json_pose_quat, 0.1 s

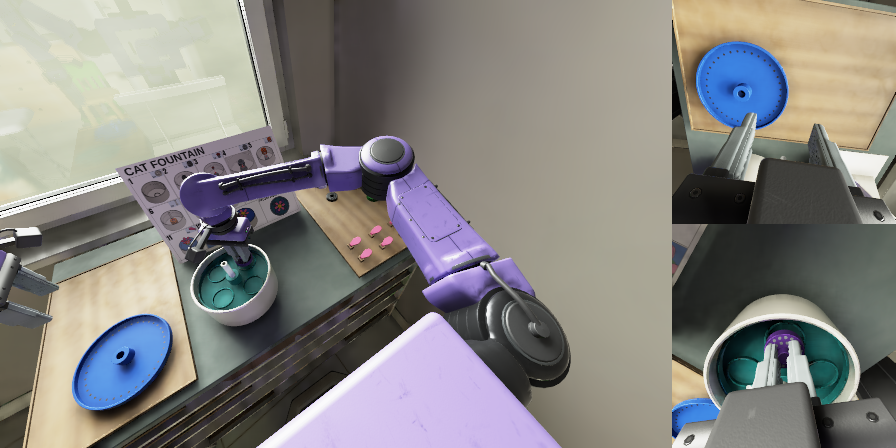R 509 -2 118, 0 0 -100, -60 -80 0, 12. L 540 340 196, 0 0 -100, 100 -3 0, 58. Base. Head -32 50. Camera 115 -41 612, 54 -35 -77, -54 -84 0
{"right": {"position": [0.509, -0.002, 0.118], "rotation": [0.000, -0.950, 0.313, 0.002], "gripper": 0.012}, "left": {"position": [0.540, 0.340, 0.196], "rotation": [0.001, 0.719, 0.695, -0.001], "gripper": 0.058}, "base": [0.000, 0.000, 0.000], "head": [-0.567, 0.874]}

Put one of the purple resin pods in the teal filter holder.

{"right": {"position": [0.508, -0.003, 0.115], "gripper": 0.000}, "head": [-0.566, 0.874]}
